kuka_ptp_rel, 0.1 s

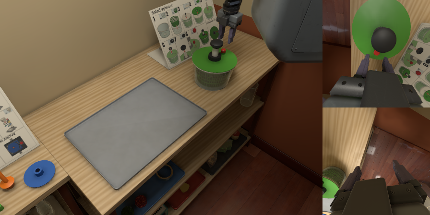R joints 21 -2 6 88 -11 -108 17, 540 -262 1102, 0 0 -100, -22 -98 0, 94. L joints 84 14 -112 77 -66 -1 -70, 514 80 1087, 0 0 -100, 70 72 0, 40. Torso joints 772. Base. Camera -506 352 1693, 70 2 -72, 0 -100 -2

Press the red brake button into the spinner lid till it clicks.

R: PTP_REL {A1 0.11, A2 -0.04, A3 0.02, A4 0.19, A5 0.00, A6 -0.29, A7 -0.02}
L: PTP_REL {A1 3.18, A2 1.98, A3 0.16, A4 5.57, A5 -1.28, A6 1.03, A7 3.24}
L: GRIP(70.5)
SET_torso({t1 -2.0})
